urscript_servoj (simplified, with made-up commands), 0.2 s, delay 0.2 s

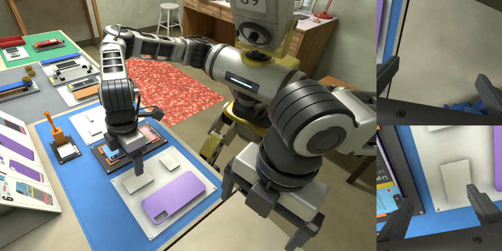R joints 107 23 -98 84 -74 90 -113, 480 -80 61, 0 -1 -100, 12 99 -1, 76. L joints 133 44 -114 88 -60 99 -141, 450 250 177, 0 0 -100, 0 100 0, 110. Torso joints 233. Base. Camera 661 275 523, -56 -49 -66, -68 73 4
right: servoj([1.8698, 0.3973, -1.7152, 1.4697, -1.2979, 1.5785, -1.9650])
right: rq_move(78)
left: servoj([2.3261, 0.7697, -1.9951, 1.5324, -1.0556, 1.7258, -2.4526])
left: rq_move(0)
set_torso([0.233])
set_base([0.000, 0.000, 0.0000])

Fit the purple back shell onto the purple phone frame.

right: servoj([1.8512, 0.1607, -1.7001, 1.3776, -1.2823, 1.5490, -1.8226])
right: rq_move(57)
left: servoj([2.3266, 0.7699, -1.9948, 1.5313, -1.0549, 1.7268, -2.4532])
set_base([0.000, 0.000, 0.0003])
